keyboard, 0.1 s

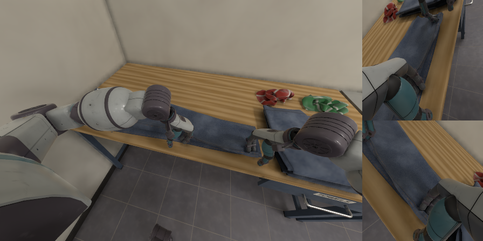R 317 487 219, 2 97 -24, -9 24 97, 50, tips 21 23 153, 30 93 154, 6 93 154. L -15 489 282, -23 96 -13, -84 -26 -48, 50, tips 22 -22 153, 30 -93 155, 6 -93 155. Base. Head 25 50. Camera 1319, 0 77 64, 100 0 0

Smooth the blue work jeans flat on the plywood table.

R> z3 L> x1
